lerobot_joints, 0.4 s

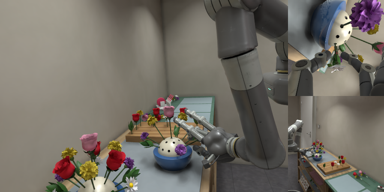R joints -52 68 8 127 -116 98 147, 415 96 108, 73 -64 -24, 38 8 92, 24, tips 0 -24 176, 30 118 163, 0 22 178, -30 120 160. Torso joints 865. Base. Camera 321 837 426, 35 -92 -16, -94 -34 -9
{"j1.pos": -51.6, "j2.pos": 67.8, "j3.pos": 7.6, "j4.pos": 127.0, "j5.pos": -116.2, "j6.pos": 98.5, "j7.pos": 147.0, "grip.pos": 16, "thumb_x.pos": 0.0, "thumb_y.pos": -24.4, "thumb_z.pos": 176.0, "index_x.pos": 30.3, "index_y.pos": 118.0, "index_z.pos": 162.6, "middle_x.pos": 0.0, "middle_y.pos": 22.5, "middle_z.pos": 177.9, "ring_x.pos": -30.3, "ring_y.pos": 120.4, "ring_z.pos": 160.4, "t1.pos": 865.2, "forward.pos": 0.0, "left.pos": 0.0, "turn_left.pos": 0.0}

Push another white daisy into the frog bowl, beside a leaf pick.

{"j1.pos": -54.2, "j2.pos": 66.4, "j3.pos": 10.0, "j4.pos": 125.7, "j5.pos": -112.6, "j6.pos": 100.4, "j7.pos": 144.0, "grip.pos": 16, "thumb_x.pos": 0.0, "thumb_y.pos": -25.0, "thumb_z.pos": 176.2, "index_x.pos": 30.3, "index_y.pos": 124.2, "index_z.pos": 157.6, "middle_x.pos": 0.0, "middle_y.pos": 23.0, "middle_z.pos": 178.1, "ring_x.pos": -30.3, "ring_y.pos": 123.8, "ring_z.pos": 157.4, "t1.pos": 865.3, "forward.pos": -0.1, "left.pos": 0.0, "turn_left.pos": 0.0}
